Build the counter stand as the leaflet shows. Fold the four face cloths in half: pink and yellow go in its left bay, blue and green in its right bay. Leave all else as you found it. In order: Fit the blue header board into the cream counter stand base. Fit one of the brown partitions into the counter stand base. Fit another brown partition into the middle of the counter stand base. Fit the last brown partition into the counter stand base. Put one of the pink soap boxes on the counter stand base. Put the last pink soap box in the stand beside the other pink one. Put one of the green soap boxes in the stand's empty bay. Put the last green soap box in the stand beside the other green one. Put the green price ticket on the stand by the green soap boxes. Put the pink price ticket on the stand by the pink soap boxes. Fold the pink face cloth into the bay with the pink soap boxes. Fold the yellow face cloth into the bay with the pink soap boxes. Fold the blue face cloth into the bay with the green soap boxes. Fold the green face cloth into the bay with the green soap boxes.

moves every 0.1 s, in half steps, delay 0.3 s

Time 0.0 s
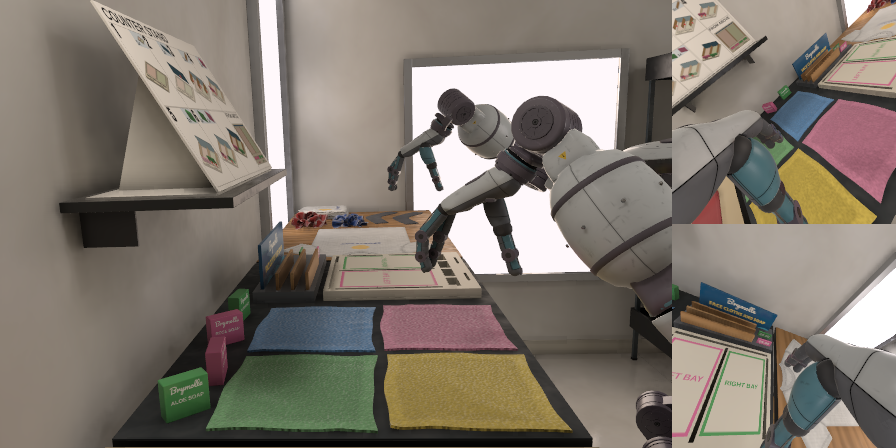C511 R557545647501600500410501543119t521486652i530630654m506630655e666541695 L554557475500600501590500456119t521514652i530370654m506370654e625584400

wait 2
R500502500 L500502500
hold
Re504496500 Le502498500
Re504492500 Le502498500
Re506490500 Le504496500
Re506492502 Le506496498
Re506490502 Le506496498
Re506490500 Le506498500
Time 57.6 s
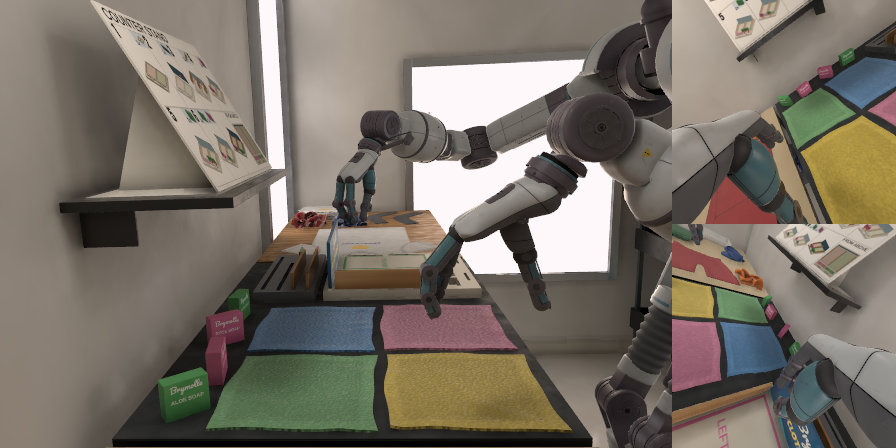C511 R509555593502600500421502439017t521540654i530577655m506577654e611520684 L547557427500600500600500493119t521514652i530370654m506370654e674552412

R433500532502536500500e472488475
R433500532502536500500
R433500532504536499500
R433502532504536499500
R431500531502536500500
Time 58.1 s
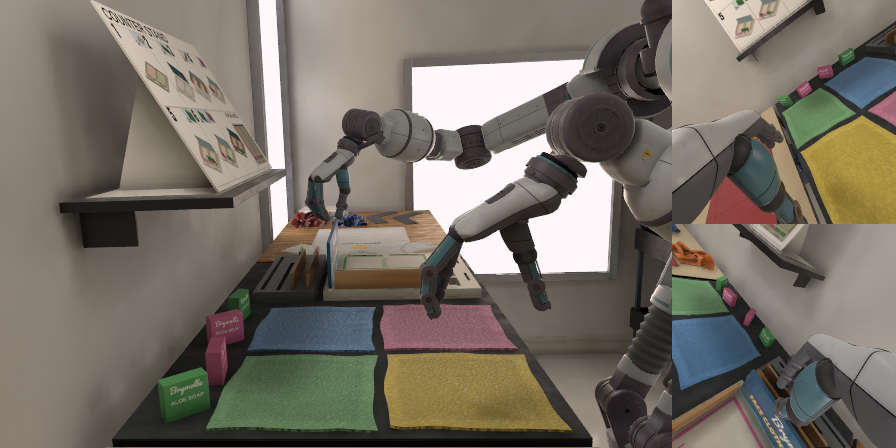C511 R492555601505600500406505467017t521540654i530577655m506577654e604517677 L547557427500600500600500493119t521514652i530370654m506370654e674552412

R435510530502534500500
R441528529502532500500
R454544522504524499500
R470556514502514502500
R487560505502506502500e499516488
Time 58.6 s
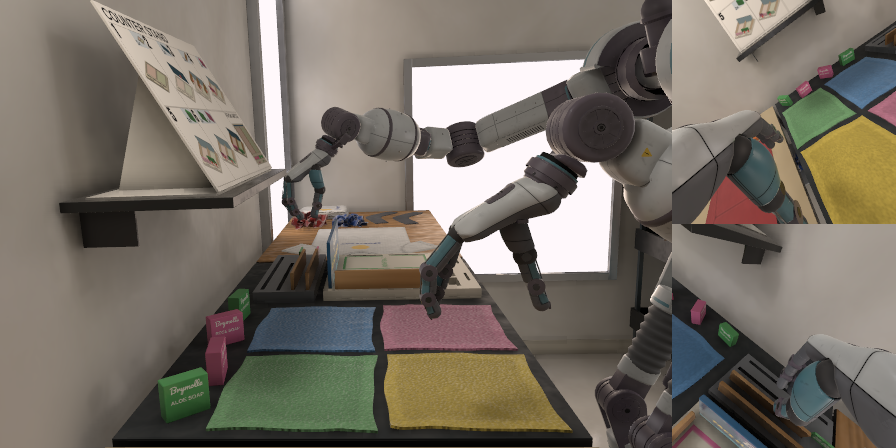C511 R476556609507600499400507497017t521540654i530577655m506577654e596516668 L547557427500600500600500493119t521514652i530370654m506370654e674552413

R498564500
R500560500
R502564500
R500554500
R500542500
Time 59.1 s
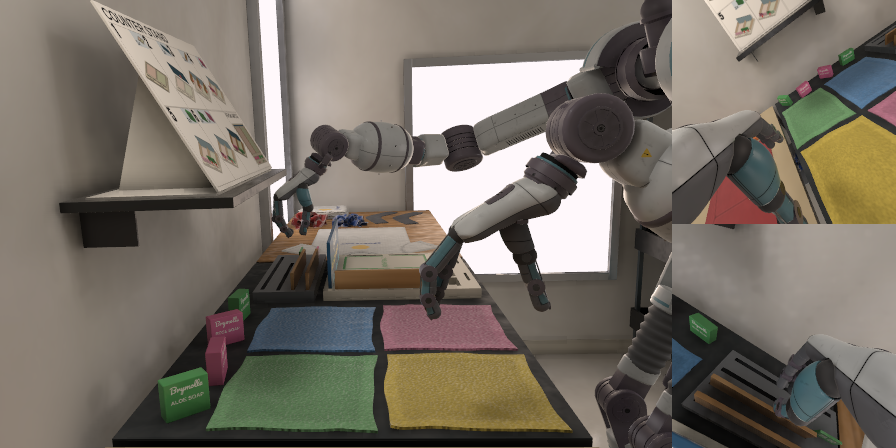C511 R470570612507600499401507507017t521540654i530577655m506577654e595520663 L547557427500600500600500493119t521514652i530370654m506370654e674552412

R500528500
hold
hold
hold
R500510500
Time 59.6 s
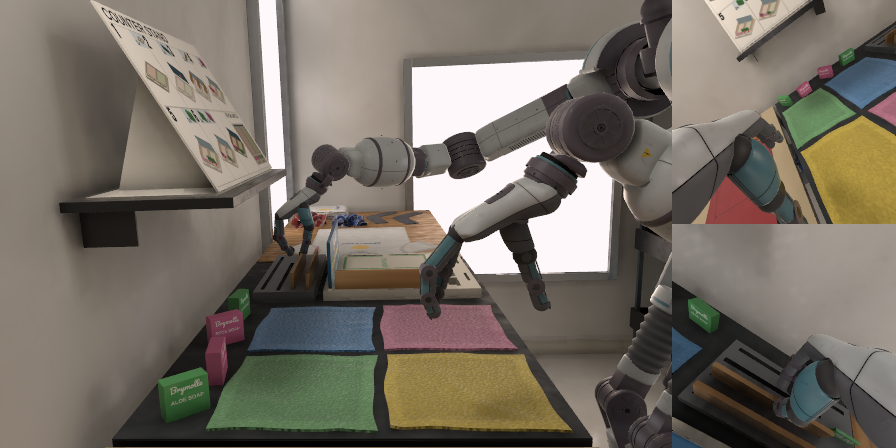C511 R471581612507600500400507506017t521540654i530577655m506577654e596524662 L547557427500600500600500493119t521514652i530370654m506370654e674552412

R500522500
R500528500
R500526500
R500526500
R502526500
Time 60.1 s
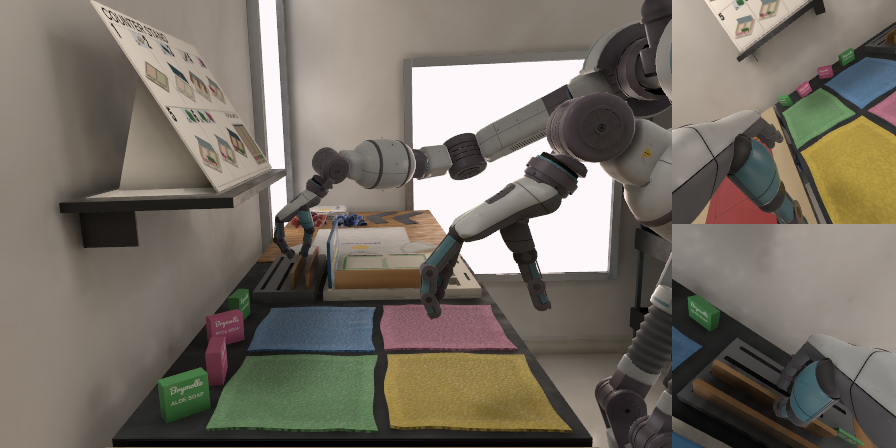C511 R471584612507600500400507506017t521540654i530577655m506577654e597526661 L547557427500600500600500493119t521514652i530370654m506370654e674552413

R500516500
R500506500
hold
hold
hold
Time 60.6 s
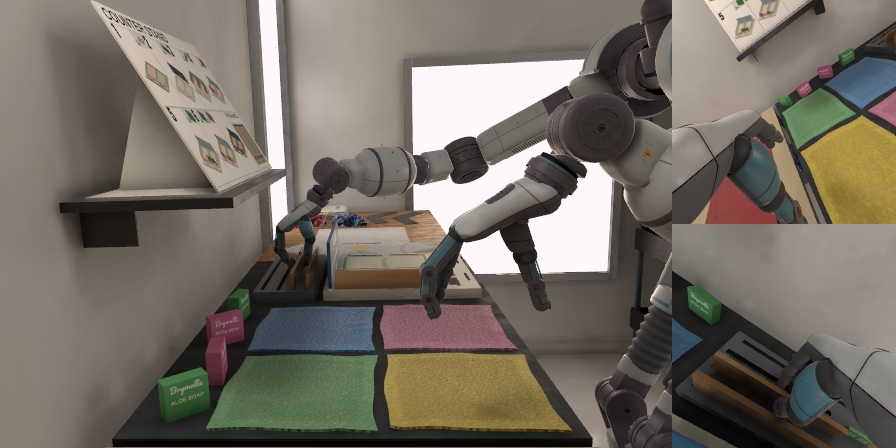C511 R471589612507600499400507506017t521540654i530577655m506577654e597528660 L547557427500600500600500493119t521514652i530370654m506370654e674552412

Rt500505500i500495500m500497500
Rt500506500i500494500m500495500
Rt500506500i500493500m500495500
Rt500506500i500493500m500495500
Rt500500499i500498499m500495500
Rt500503499i500496499m500499500
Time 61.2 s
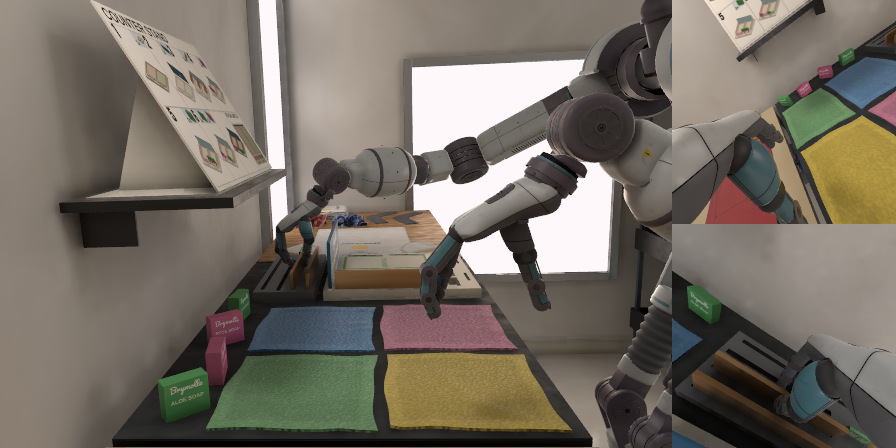C511 R471589612507600500400507506007t521544654i530572655m506573655e597528660 L547557427500600500600500493119t521514652i530370654m506370654e674552412

Rt501515495i499490496m500497498
Rt503526491i499484494m500495496
Rt504532487i499479491m500491495
hold
hold
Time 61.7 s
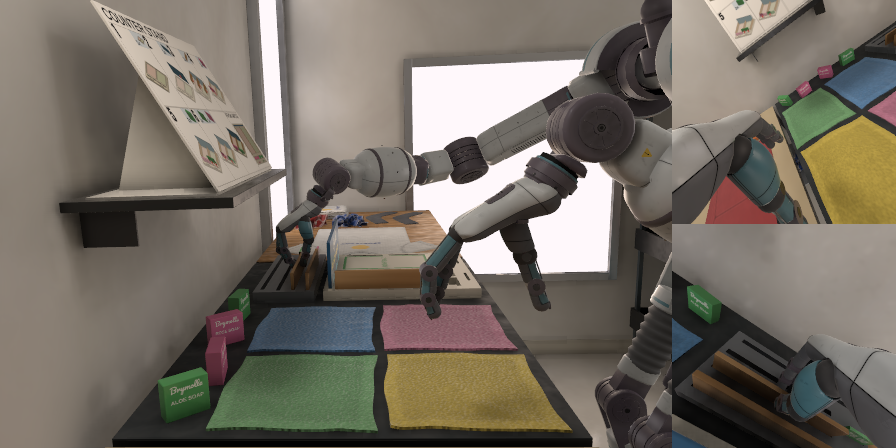C511 R471589612507600500400507506004t521545653i530569655m506570654e597528660 L547557427500600500600500493119t521514652i530370654m506370654e674552413

hold
R500494500e499492506
R500490500500500502500e500492508
R500484500501500504500
R504482499501500506500
R502476500501500506500
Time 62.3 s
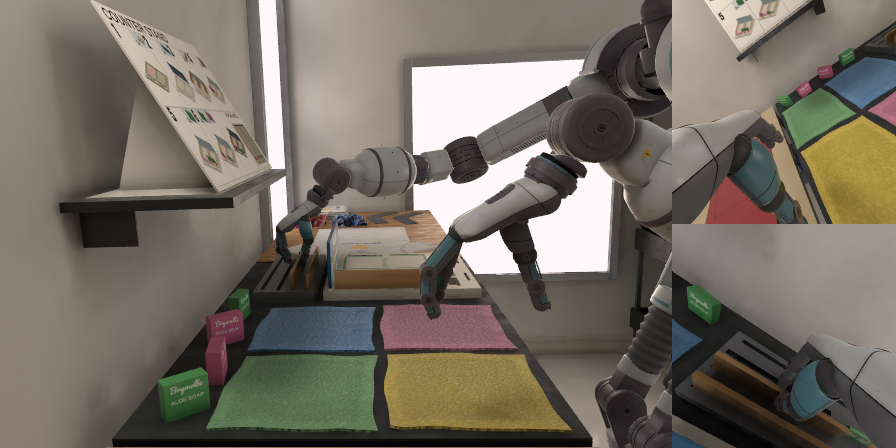C511 R470588612506600500400506507003t521546653i530569655m505570654e597527661 L547557427500600500600500493119t521514652i530370654m506370654e674552412

R502470500499500506500
R500456500499500506500
R502444502
R500428500501498504500
R502420498e494468518
